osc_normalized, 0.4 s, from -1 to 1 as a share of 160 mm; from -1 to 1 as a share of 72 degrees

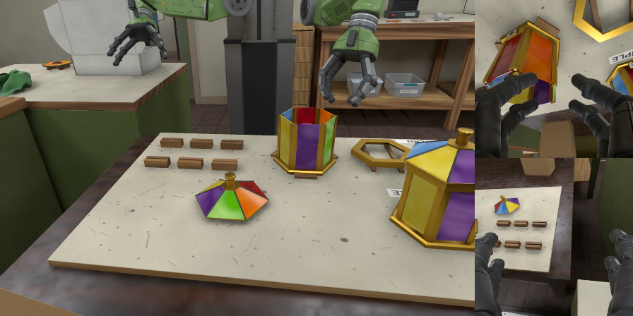R 309 -316 241, 85 17 -50, 15 -99 -9, 126, tips 18 -74 147, 18 74 147, -18 74 147, -18 -74 147. L 479 238 171, 41 -23 -88, 48 88 0, 39, tips 18 28 146, 18 -27 147, -18 -27 146, -18 27 147. Base. Camera 1193 120 395, -87 -15 -48, -15 99 -4

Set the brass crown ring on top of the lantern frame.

[0.000, 0.000, 0.000, 0.000, 0.000, 0.000, -1.00, 0.000, 0.000, 0.000, 0.000, 0.000, 0.000, 0.000, 0.000, 0.000, 0.000, 0.000, 0.000, -0.033, 0.523, -0.260, 0.090, 0.168, -0.011, -0.16, 0.000, 0.102, 0.000, 0.000, -0.098, 0.001, 0.000, -0.094, 0.001, 0.000, 0.098, 0.001, 0.000, 0.000, 0.000]
